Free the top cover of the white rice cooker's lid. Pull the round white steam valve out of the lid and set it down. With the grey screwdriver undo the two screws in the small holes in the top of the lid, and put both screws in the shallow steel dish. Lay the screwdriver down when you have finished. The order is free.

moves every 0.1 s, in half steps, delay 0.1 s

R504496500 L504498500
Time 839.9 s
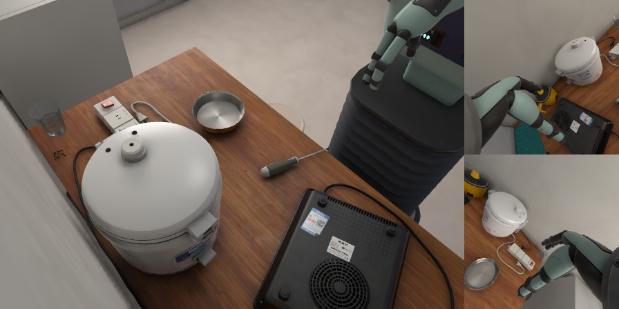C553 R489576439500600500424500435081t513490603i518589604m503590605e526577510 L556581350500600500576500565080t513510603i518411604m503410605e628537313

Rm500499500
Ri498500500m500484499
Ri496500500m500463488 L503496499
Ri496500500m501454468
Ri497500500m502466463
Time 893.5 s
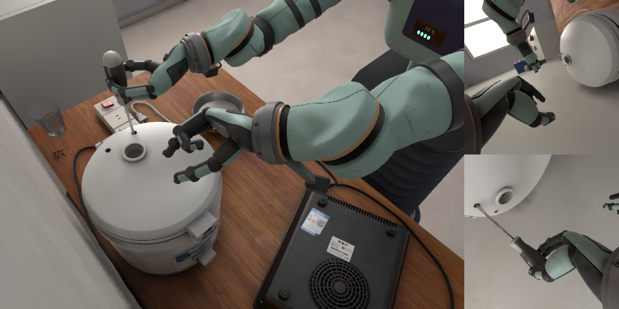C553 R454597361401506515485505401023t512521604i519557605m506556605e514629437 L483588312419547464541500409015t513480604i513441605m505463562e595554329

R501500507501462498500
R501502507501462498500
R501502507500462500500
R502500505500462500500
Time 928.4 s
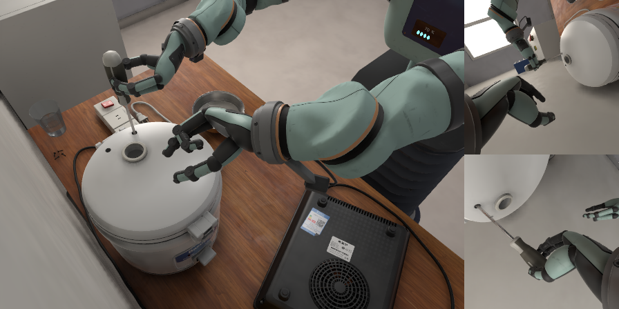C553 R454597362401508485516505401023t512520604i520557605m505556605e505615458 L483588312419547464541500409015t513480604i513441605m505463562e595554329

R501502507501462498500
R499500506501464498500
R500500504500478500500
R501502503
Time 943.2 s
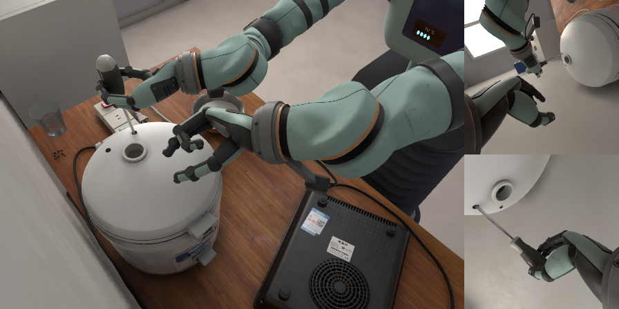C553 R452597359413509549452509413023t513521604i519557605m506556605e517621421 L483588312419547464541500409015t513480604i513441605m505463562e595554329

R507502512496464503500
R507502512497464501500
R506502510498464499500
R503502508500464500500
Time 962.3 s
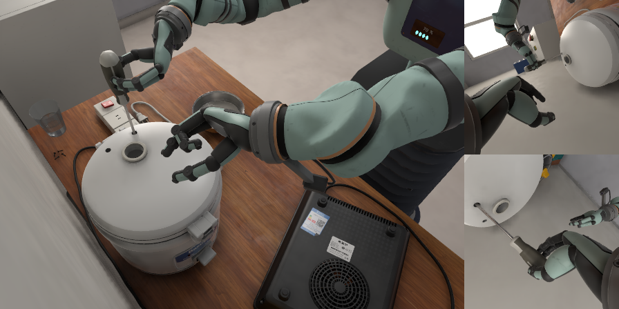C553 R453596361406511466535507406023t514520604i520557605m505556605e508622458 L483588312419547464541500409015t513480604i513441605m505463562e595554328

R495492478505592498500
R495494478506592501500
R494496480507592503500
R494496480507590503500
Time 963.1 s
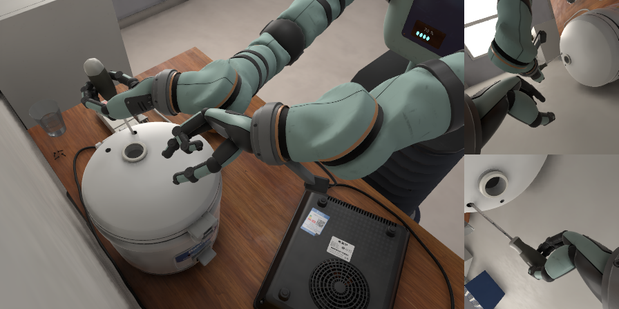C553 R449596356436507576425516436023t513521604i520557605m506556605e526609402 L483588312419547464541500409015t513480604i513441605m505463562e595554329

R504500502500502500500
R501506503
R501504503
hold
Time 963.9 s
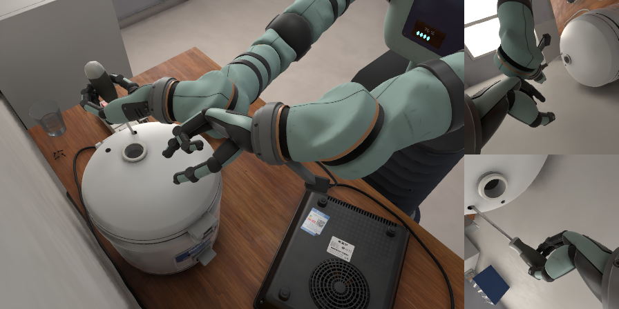C553 R449597356439506579423516438023t512520604i521557605m506556605e528604398 L483588312419547464541500409015t513480604i513441605m505463562e595554328

R510500511495484502500
R512500512496472500500
R511500514496466500500
R510502516496466503500
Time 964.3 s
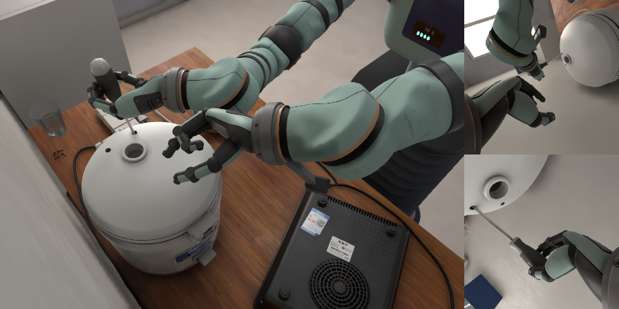C553 R451597357427509568433512427023t512521604i520557605m506556605e525614405 L483588312419547464541500409015t513480604i513441605m505463562e595554328

R511502514496466503500
R509502513495466502500
R509502513496466503500
R509502513496466503500
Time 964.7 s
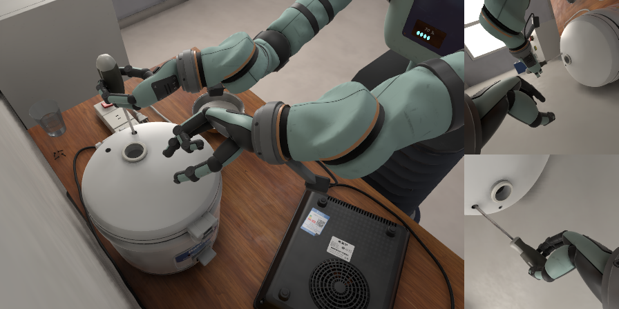C553 R452597359412509546454508411023t512521604i520557605m505556605e522626416 L483588312419547464541500409015t513480604i513441605m505463562e595554329

R508504515497466501500t504516496
R506504514497464501500
R504502511499464502500
R503502508500466500500
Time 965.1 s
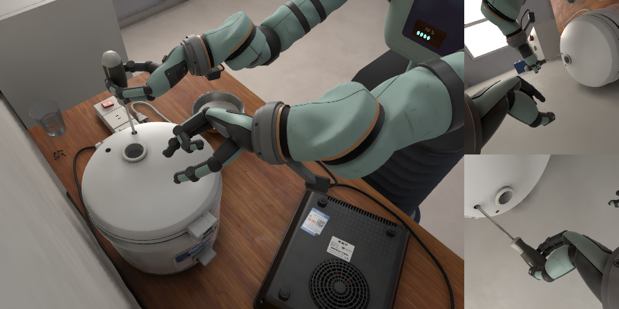C553 R454597361403508521479505402024t512521604i520557605m505556605e518631429 L483588312419547464541500409015t513480604i513441605m505463562e595554329

R501502507500464500500
R501502507500464500500
R501502507501464498500
R499502506501464498500t505516496i499492498
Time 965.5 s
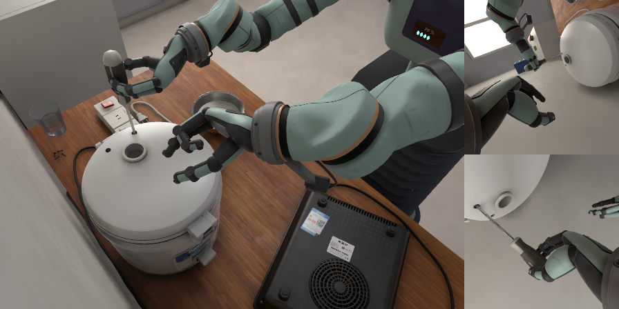C553 R454597362400508496505505400024t512521604i520557605m505556605e514631442 L483588312419547464541500409015t513480604i513441605m505463562e595554329

R499502506501464498500
R499502506500464500500
R499502506500464500500
R499502506501464498500
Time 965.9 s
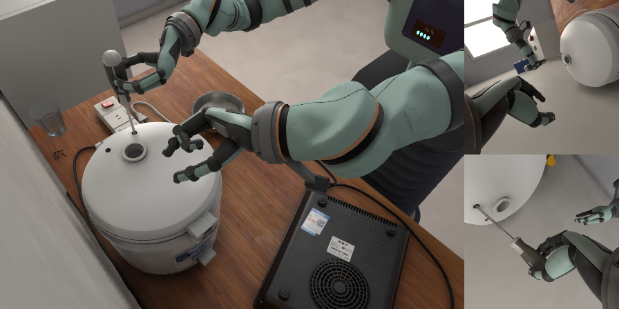C553 R454597362405508470531505405023t512521604i520557605m505556605e510626455 L483588312419547464541500409015t513480604i513441605m505463562e595554328

R499502506501462498500
R499500506500466500500
R497500505500480500500
hold
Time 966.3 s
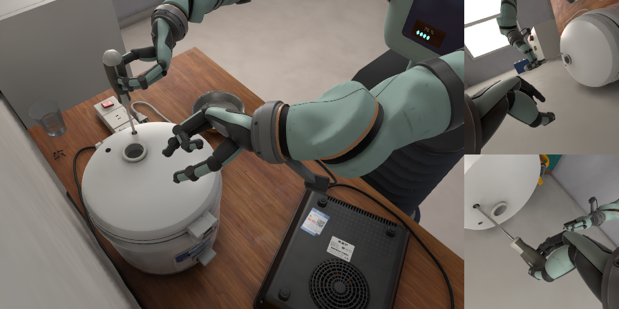C553 R454597362415508448552505415023t512520604i520557605m505556605e506614467 L483588312419547464541500409015t513480604i513441605m505463562e595554328

hold
hold
Rt506516496e505522485
Re513552469
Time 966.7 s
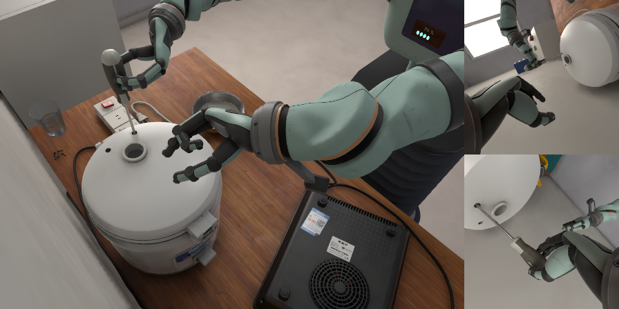C553 R454597362416508447554505416023t513520604i520557605m506556605e505612468 L483588312419547464541500409015t513480604i513441605m505463562e595554329

R505502498e517564455
Re522566446
R503500499e528564438
Re526550442
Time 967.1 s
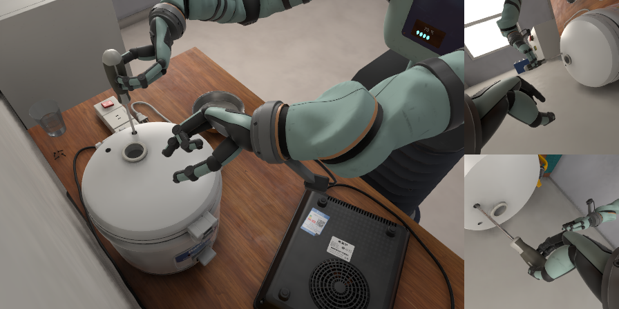C553 R454597362416508446554505416024t513520604i520557605m506556605e509624460 L483588312419547464541500409015t513480604i513441605m505463562e595554329

R503494499
R503490499501508498500
R501492494503528499500e508510464
R502494486505548498500e522522431
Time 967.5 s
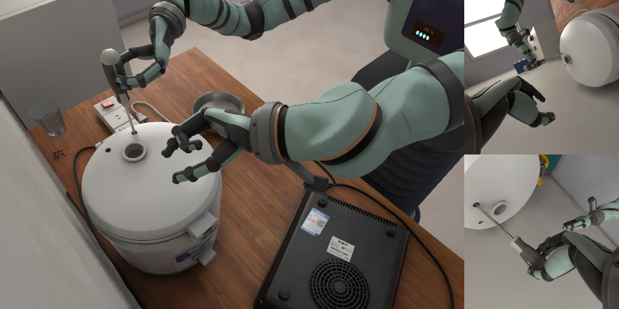C553 R453596362413509451549506413023t514520604i521557605m506556605e512630453 L483588312419547464541500409015t513480604i513441605m505463562e595554329

R501494479506570496500e534522392
R498494477506586496500e547512367
R496494476507590499500
R495496478506590501500
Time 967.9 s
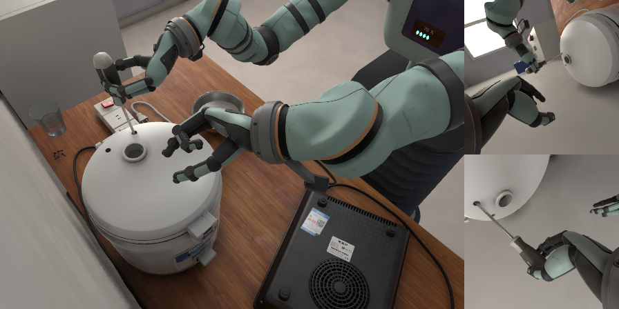C553 R451596360401513503498510401023t515520604i521557605m506556605e519634432 L483588312419547464541500409015t513480604i513441605m505463562e595554328

R496498476507592503500e527432389
R495496478507586503500e513402404
R493494488506572505500
R494494490506556505500t503516495i498494498
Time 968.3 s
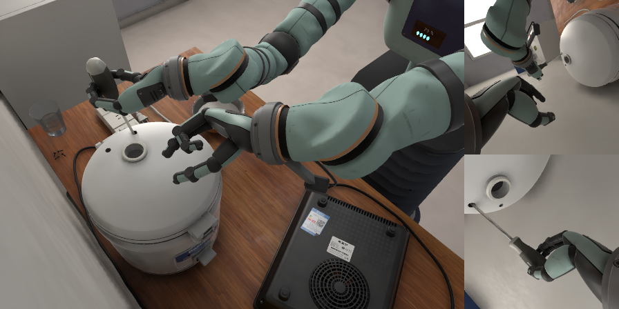C553 R449596357424510564438515423023t514520604i520556605m506556605e525620408 L483588312419547464541500409015t513480604i513441605m505463562e595554328

R498494495504534502500
R504496500502512501500
R504500502
R503506504
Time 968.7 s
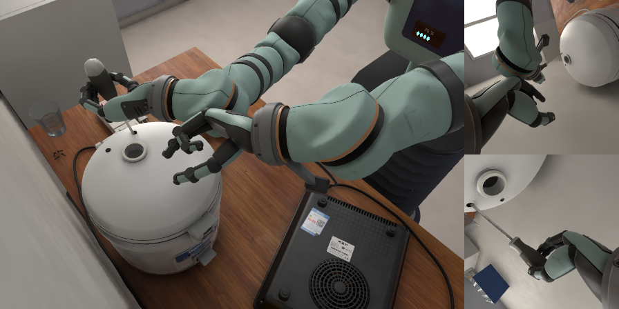C553 R449596356439506579423516439023t513520604i519556605m506556605e529604397 L483588312419547464541500409015t513480604i513441605m505463562e595553329

R503506504
hold
hold
hold
hold
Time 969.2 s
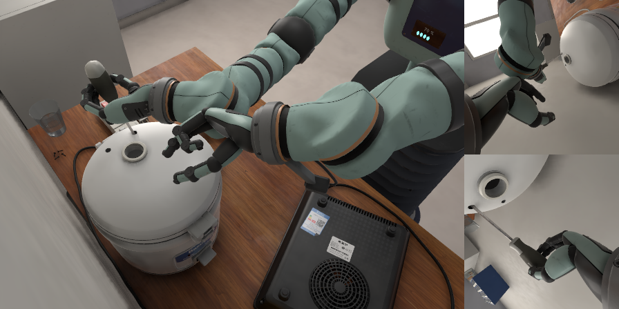C553 R449597356439506579423516438023t513520604i519556605m506556605e529605397 L483588312419547464541500409015t513480604i513441605m505463562e595554328

R505500504
R507500508497500501500
R508500511495488502500
R512500512495474502500
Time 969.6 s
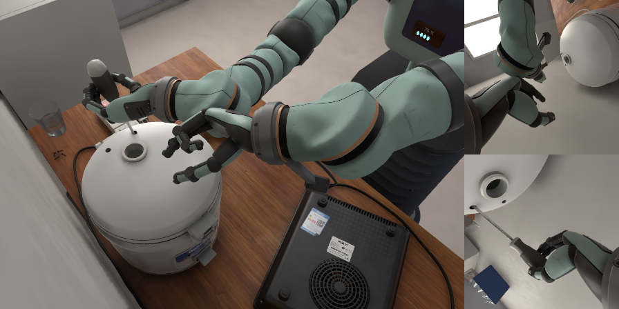C553 R449597357437507578424515437023t513520604i519556605m506556605e529606398 L483588312419547464541500409015t513480604i513441605m505463562e595554329

R511500514495468502500
R511502514495466502500
R511502514495466502500
R509502513496466503500
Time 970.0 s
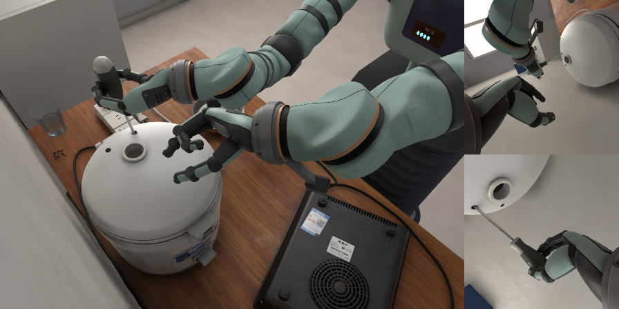C553 R451597358420509560441511420023t512520604i519557605m506556605e527622407 L483588312419547464541500409015t513480604i513441605m505463562e595554328

R509502513496464503500
R509502513496466503500
R506504514496466503500
R506504514496464503500
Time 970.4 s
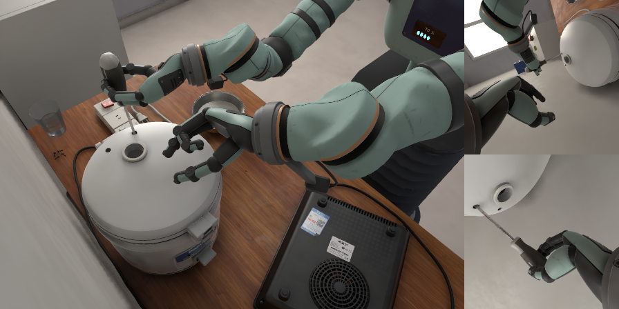C553 R453597360407508536464507407023t512520604i519557605m505556605e524631418 L483588312419547464541500409015t513480604i513441605m505463562e595554328

R506502512497464501500
R502502510498466499500
R501502507500466500500
R499502506500464500500
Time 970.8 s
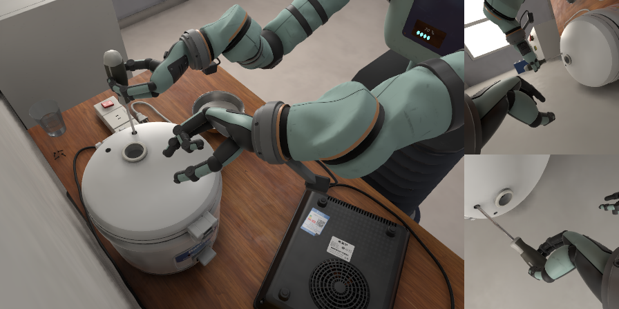C553 R454597361401508511489505401023t513520604i519557605m505556605e521635430 L483588312419547464541500409015t513480604i513441605m505463562e595554329

R499502506501464498500
R501502507501464498500
R499502506501462498500
R499502506500462500500
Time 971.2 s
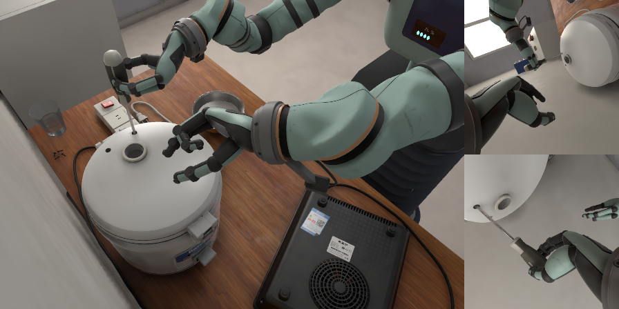C553 R454597362402508485516505401023t512520604i519557605m505556605e515633443 L483588312419547464541500409015t513480604i513441605m505463562e595554328

R498502508500464500500
R498502508501464498500
R499502506501464498500
R497502505500464500500
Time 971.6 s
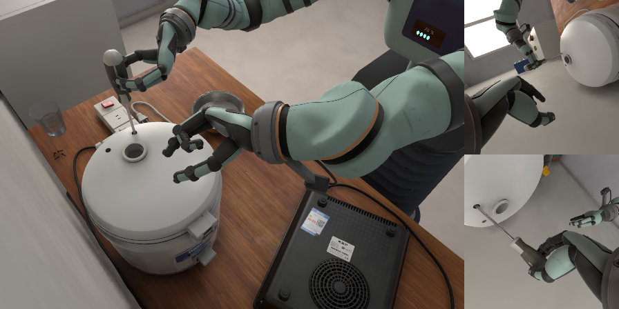C553 R454597362409508459542505409023t512520604i519557605m505556605e510626457 L483588312419547464541500409015t513480604i513441605m505463562e595554328

R498500504500476500500
R499500502
hold
hold
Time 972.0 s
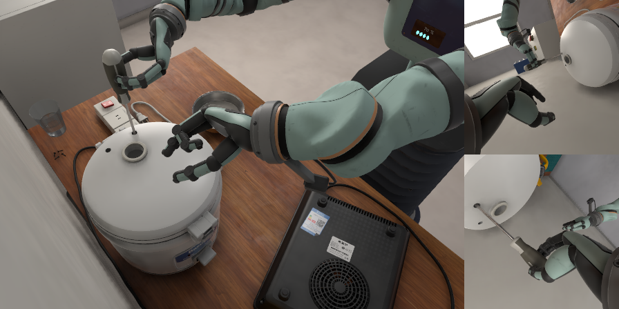C553 R454597362415508447553505415023t513520604i519557605m505556605e507620464 L483588312419547464541500409015t513480604i513441605m505463562e595554329

hold
hold
R502494501
R503490499501502498500
R503492493503520499500e503512470
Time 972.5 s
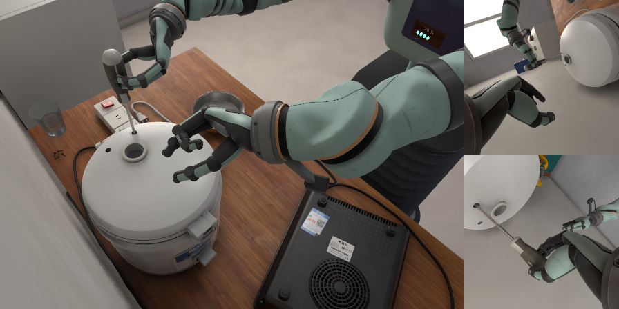C553 R454596362415508447553505416023t513520604i519557605m506556605e507619464 L483588312419547464541500409015t513480604i513441605m505463562e595554329

R502492486505544498500e511534436
R501492480506566496500e521544392
R497494479506584496500e533538358
R495492478507590499500
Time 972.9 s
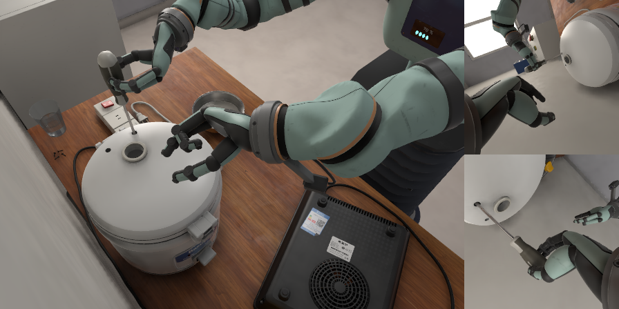C553 R452596361404512475526508404023t514520604i519557605m506556605e509625451 L483588312419547464541500409015t513480604i513441605m505463562e595554328

R495494478506592501500
R494496480507592503500
R494496480509588504500
R496496480506574505500
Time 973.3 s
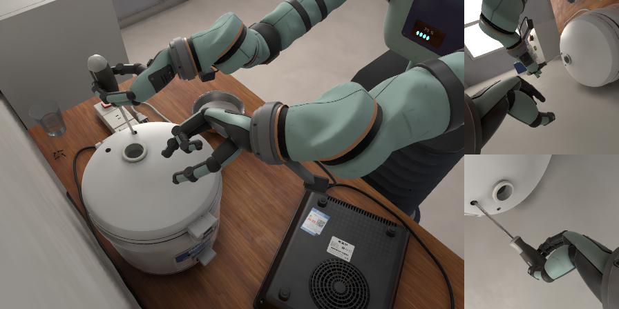C553 R449596358410512542460513409023t514520604i519557605m506556605e519623419 L483588312419547464541500409015t513480604i513441605m505463562e595554329

R499496484506560505500t503516496i500494499m499492497
R501496494505538503500
R504494500502516501500
hold
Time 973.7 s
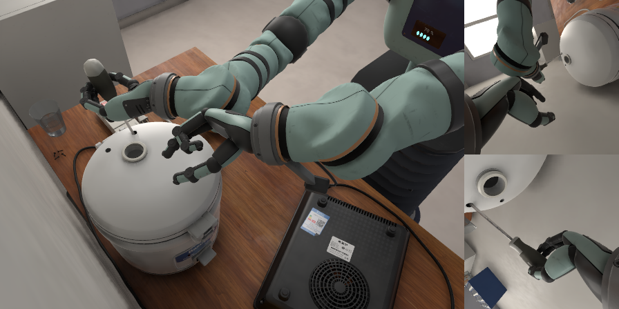C553 R449596356438506578424516437023t513520604i520557605m506556605e527605399 L483588312419547464541500409015t513480604i513441605m505463562e595553328

hold
Re509498491
R501502503
R503506499
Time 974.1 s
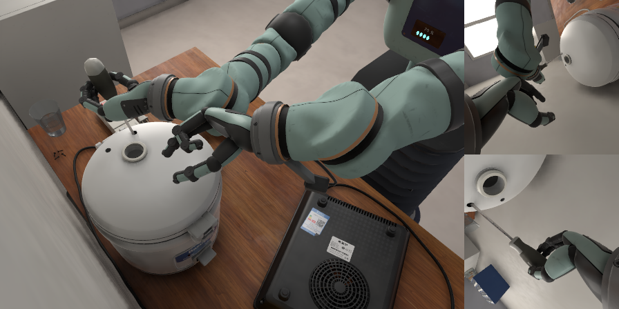C553 R449596356439507579423516439023t513520604i520557605m505556605e528603398 L483588312419547464541500409015t513480604i513441605m505463562e595554328

R502504501502500501500
hold
hold
R505500504
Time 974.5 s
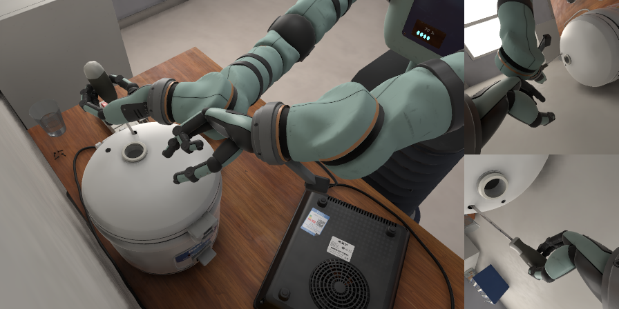C553 R449597356439506579423517439023t513520604i520556605m505556605e529603397 L483588312419547464541500409015t513480604i513441605m505463562e595554328

R507500508497500501500
R509498509495494502500
R510500511495480502500
R511500514495470502500
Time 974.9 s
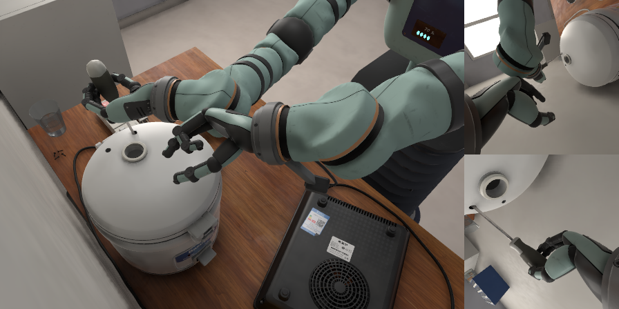C553 R449597356437507578424515437023t513520604i520557605m505556605e528607399 L483588312419547464541500409015t513480604i513441605m505463562e595554328

R513500515495466502500
R511502514495466502500
R511502514495466502500
R509502513496466503500
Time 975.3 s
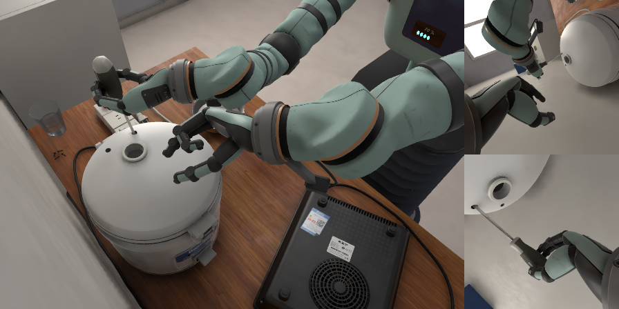C553 R451597358420509559441511420023t513520604i520557605m505556605e525622409 L483588312419547464541500409015t513480604i513441605m505463562e595554328

R509504513496466503500
R509504513496466503500
R509502513496464503500
R506502514496464503500
